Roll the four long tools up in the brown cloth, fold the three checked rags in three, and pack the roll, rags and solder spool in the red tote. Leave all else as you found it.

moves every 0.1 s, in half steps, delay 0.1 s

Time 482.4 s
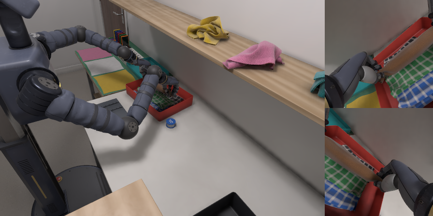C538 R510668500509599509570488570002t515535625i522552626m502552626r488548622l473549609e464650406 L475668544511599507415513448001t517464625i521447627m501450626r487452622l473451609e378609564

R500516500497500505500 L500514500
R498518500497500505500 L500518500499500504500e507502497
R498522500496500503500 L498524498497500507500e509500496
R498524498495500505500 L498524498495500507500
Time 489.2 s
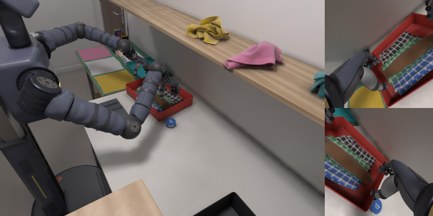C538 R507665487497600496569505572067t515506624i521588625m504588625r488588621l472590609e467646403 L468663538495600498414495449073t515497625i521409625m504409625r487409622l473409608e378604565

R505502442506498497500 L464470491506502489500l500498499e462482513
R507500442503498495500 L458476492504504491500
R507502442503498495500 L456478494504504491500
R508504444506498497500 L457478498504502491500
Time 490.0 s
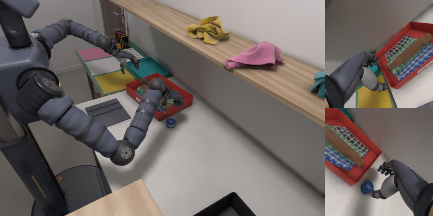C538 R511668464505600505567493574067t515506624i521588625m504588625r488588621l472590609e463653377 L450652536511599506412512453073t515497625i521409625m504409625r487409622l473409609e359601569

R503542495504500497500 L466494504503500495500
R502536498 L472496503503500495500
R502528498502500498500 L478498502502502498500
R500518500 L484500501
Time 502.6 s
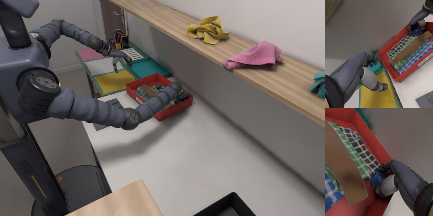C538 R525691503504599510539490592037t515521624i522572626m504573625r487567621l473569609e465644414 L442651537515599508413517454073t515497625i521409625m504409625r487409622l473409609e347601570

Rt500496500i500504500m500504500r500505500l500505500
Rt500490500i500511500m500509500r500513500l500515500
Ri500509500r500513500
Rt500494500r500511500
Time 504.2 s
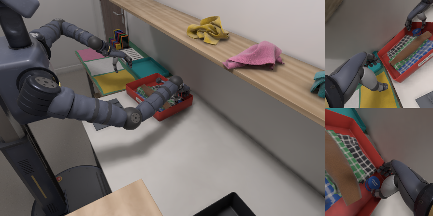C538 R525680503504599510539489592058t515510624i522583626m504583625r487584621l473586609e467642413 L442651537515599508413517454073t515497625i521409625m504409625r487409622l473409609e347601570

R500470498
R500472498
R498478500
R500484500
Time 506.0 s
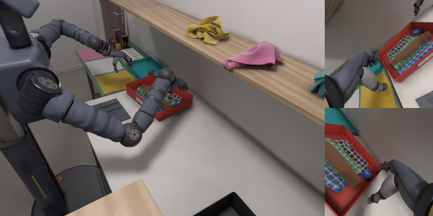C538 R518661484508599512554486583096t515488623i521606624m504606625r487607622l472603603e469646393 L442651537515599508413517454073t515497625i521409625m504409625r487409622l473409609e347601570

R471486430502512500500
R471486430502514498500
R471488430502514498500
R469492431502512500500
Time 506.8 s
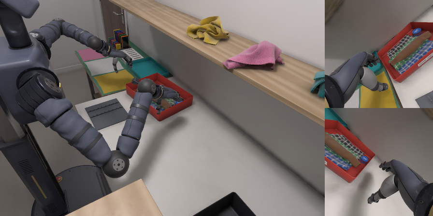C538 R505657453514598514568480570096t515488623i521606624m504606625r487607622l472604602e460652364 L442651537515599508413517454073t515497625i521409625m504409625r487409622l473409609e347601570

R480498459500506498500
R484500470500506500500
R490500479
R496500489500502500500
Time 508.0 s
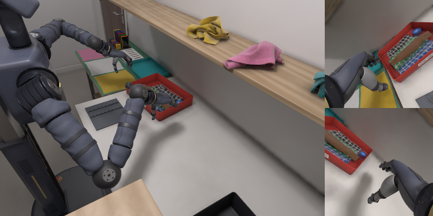C538 R501656444515598514572479566096t515488623i521606624m504606625r487607622l472604602e454652353 L442651537515599508413517454073t515497625i521409625m504409625r487409622l473409609e347601570

hold
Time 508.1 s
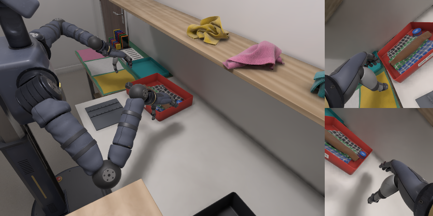C538 R501656444515598514572479566096t515488623i521606624m504606625r487607622l472604602e454652353 L442651537515599508413517454073t515497625i521409625m504409625r487409622l473409609e347601570

hold
hold
hold
hold
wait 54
done
